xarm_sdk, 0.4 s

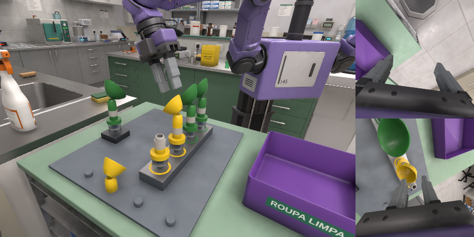R 353 -588 236, 29 28 -91, 68 61 41, 32. L 423 18 282, 0 0 -100, 0 100 0, 94. Base. Camera 810 -666 371, -88 19 -44, 20 98 4
right.set_servo_cartesian([353.1, -587.9, 236.1, 156.1, -0.5, 132.2])
right.set_gripper_position(291)
left.set_servo_cartesian([422.8, 18.4, 282.2, -179.9, 0.1, -180.0])
left.set_gripper_position(850)
base.move(0.0, 0.0, 0.0)

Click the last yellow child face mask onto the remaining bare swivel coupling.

right.set_servo_cartesian([372.8, -621.9, 238.3, 156.3, -0.2, 112.0])
left.set_servo_cartesian([423.5, 17.9, 281.8, -180.0, 0.0, -180.0])
base.move(0.1, 0.0, 0.0)
